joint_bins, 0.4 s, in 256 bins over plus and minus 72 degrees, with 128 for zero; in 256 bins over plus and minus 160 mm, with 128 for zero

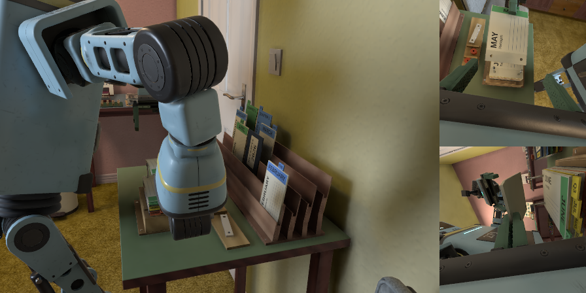R joints 35 98 -99 117 26 72 -87, 173 -326 164, 43 90 7, 3 6 -100, 3. L joints 87 13 -85 112 -84 54 -29, 256 -144 225, -38 -64 -67, -86 51 0, 110. Torso joints 487. Base. Camera -246 -952 470, 64 70 -31, 74 -67 2

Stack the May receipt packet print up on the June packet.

127 121 127 129 130 123 122 1 128 128 128 128 128 128 128 255 128 128 128 128
